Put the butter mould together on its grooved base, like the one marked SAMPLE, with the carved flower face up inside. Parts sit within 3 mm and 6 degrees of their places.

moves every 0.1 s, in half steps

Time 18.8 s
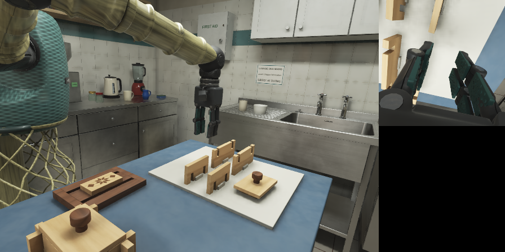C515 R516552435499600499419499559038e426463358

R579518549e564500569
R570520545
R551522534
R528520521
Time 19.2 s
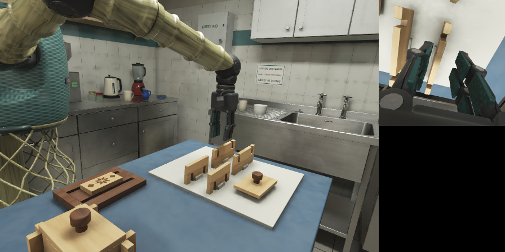C515 R529557443499600499419499559038e438464372

R512512507
R504502502501502498500
hold
hold
hold
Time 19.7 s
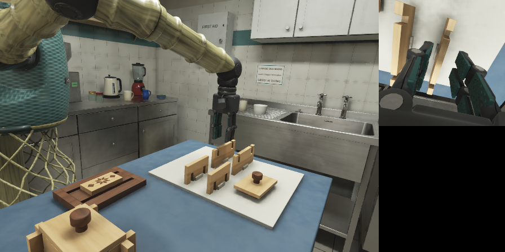C515 R530558443500600500420500560038e440464374

hold
R497498501
hold
R499498502
hold
R499498502
R499502502
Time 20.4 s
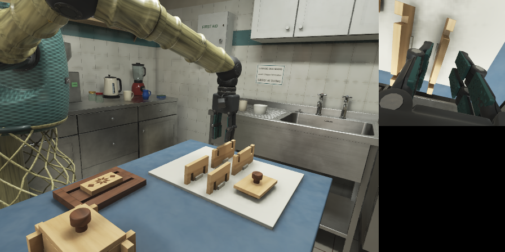C515 R530558444500600500420500560038e440464373

R498514499
R498530499498500499500
R500544500e510520507
R500548500e509524504
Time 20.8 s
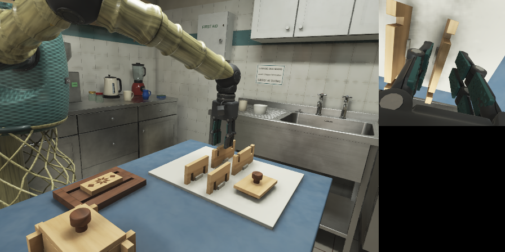C515 R530565443500600499420500560038e441466374

R500540500e507520503
R499526502500498500500
R499512502
R497504501500500500500
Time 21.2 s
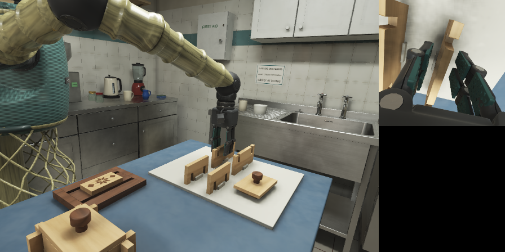C515 R530570443499600499419500559038e442469375

hold
R497498501500500500462
R499498502
hold
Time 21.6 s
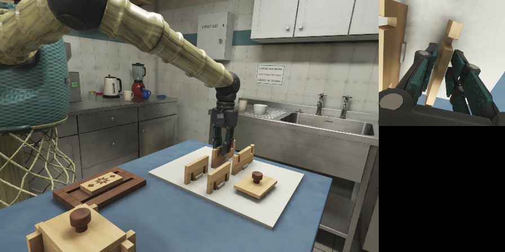C515 R530570443499600499420500559013e442469375

hold
hold
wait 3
R499476502
R497450501
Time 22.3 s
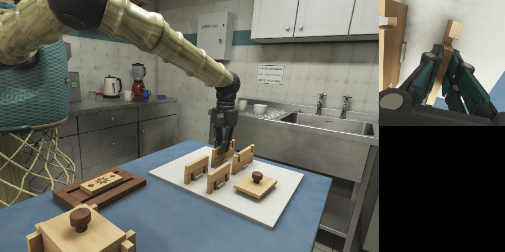C515 R530569443499600499420500559011e442468375

R494424498e484472487
R485412494e475472476
R457426478e457478453
R427452462500498500500
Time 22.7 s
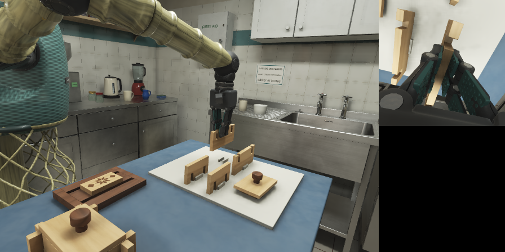C515 R526553441500600499420501559011e435463369

R408480450
R403498448502500501500e422516417
R401508447e418528417
R401508447e417534424
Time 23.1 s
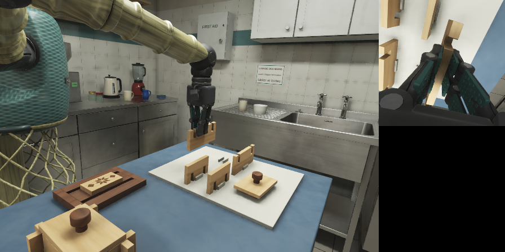C515 R506551430501600500419501559011e418465351

R398508448502498501500e410540425
R398508448e405550427
R399508446
R401508447
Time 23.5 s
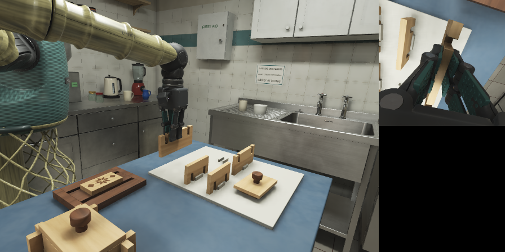C515 R484552418502600501419501558011e398476335

R401510447499498502500
R399510446
R399508446502500501500
R398508448502500501500
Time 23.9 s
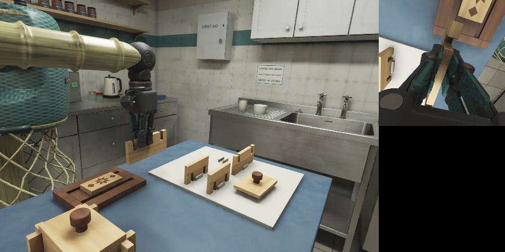C515 R463554407502600502418501558011e373494324

R398510448e378600481
R401510447499498502500e378594492
R406510449e379584499
R413512454
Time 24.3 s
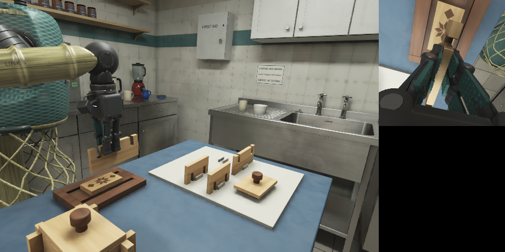C515 R442556396503600503418500557011e345516322

R432518465
R455524479
R478524491500498500500
R493518497
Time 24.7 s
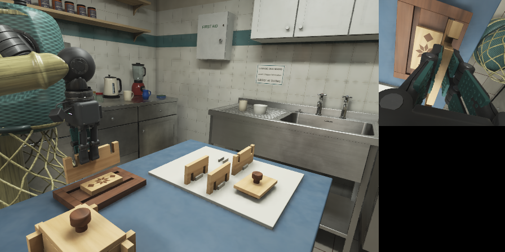C515 R431560390502600503418500557011e331524324

R498510499
hold
hold
hold
R499500502
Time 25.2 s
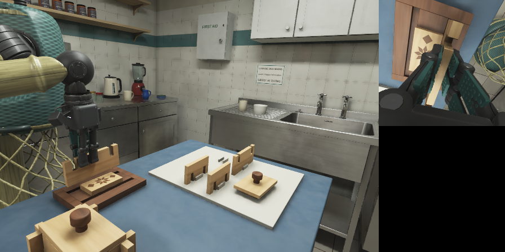C515 R431562390502600503417500556011e330524324

R500504504
R500508504
R499510502
R500510500
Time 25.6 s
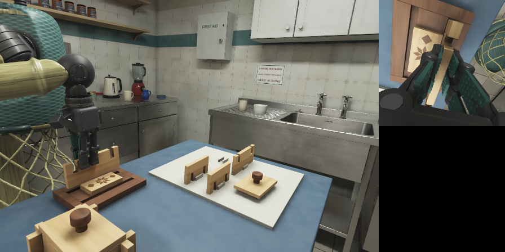C515 R431564390502600503417500556011e330524324

R499510502
R499510502
R499510502
R500510500
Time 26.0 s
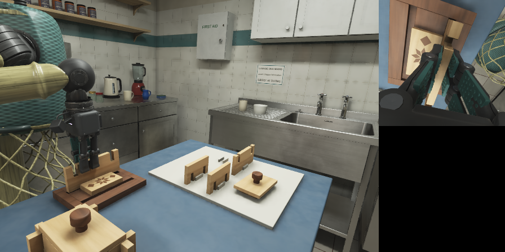C515 R431567390502600503417500556011e329524324

R498508499e498506504
R498506499499500502500e501508503
R501504503497500503500e514492497
R502504505493500506500e525482493
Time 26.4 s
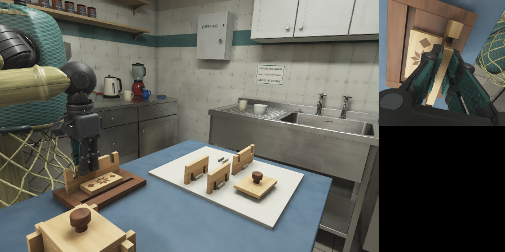C515 R431568390500600501417500556011e330524324

R500506504494500504500
R501506503
R499508502
R499508502
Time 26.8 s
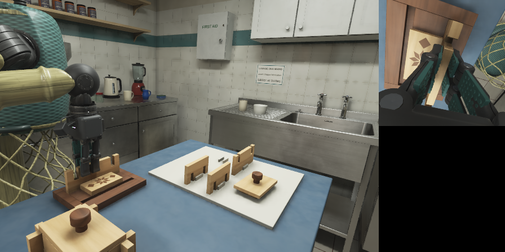C515 R431569391500600499417500556011e333522323

hold
R502500501
R500500500
hold
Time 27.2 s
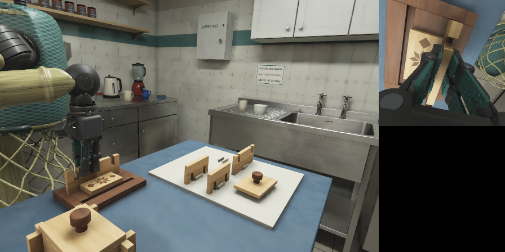C515 R431569390499600500417499556011e333522323

R499500502
hold
hold
R499500502500500500514
hold
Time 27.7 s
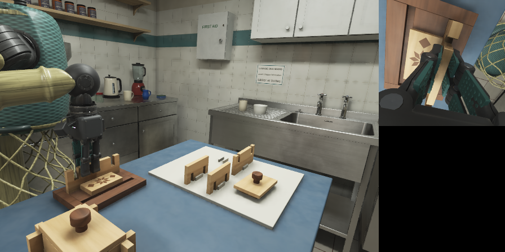C515 R431569391499600499417500556018e333522323

hold
hold
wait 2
R499476502
R503452503
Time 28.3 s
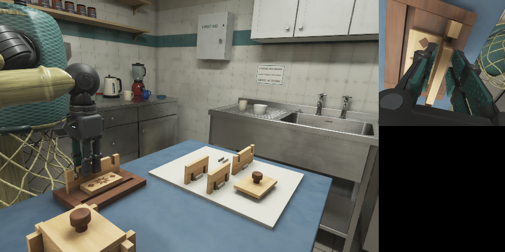C515 R431567391499600500417500556026e333522323

R526440511
R550444519500502500505
R577464528
R593486533500500500505
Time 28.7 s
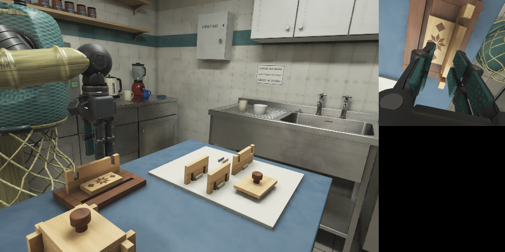C515 R441557394500600499418500557031e347513322

R597496537500500500500
R597498537500502500503
R597498537
R599498538
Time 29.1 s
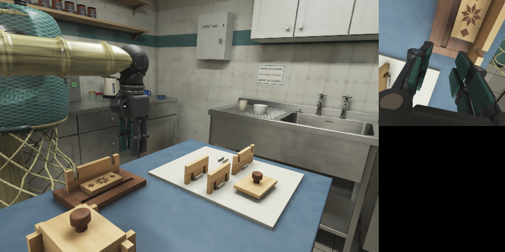C515 R462556402498600499418499558038e372495324

R599498538
R597498537
R597498537501502498500
R598498535
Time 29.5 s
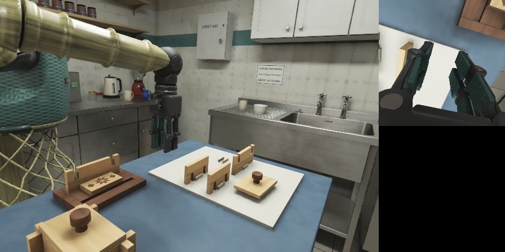C515 R484556409498600499419499558038e395478333

R598498535
R597500537
R599500538
R600498536501502498500e577478563
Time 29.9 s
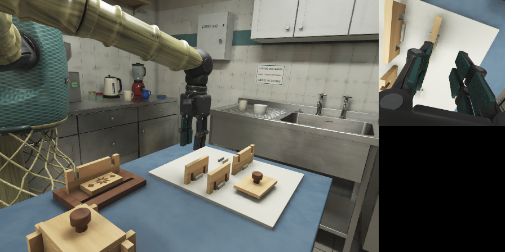C515 R506556417498600499419499558038e414467347

R598498535
R596500534
R597498537500502496500e570494571
R597500537
